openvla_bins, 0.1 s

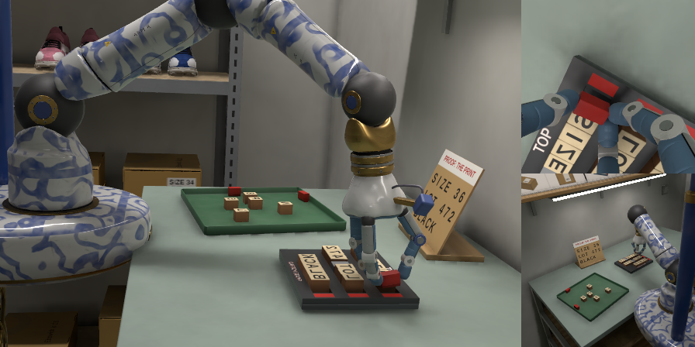R 170 144 924, 9 98 19, -99 10 -8, 19, tips 0 -36 146, 7 4 147, -7 4 147. Base. Camera 372, 5 -98 -21

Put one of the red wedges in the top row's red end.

128 130 129 128 128 128 7 128 128 128 128 128 128 128 128 128 128 128 128
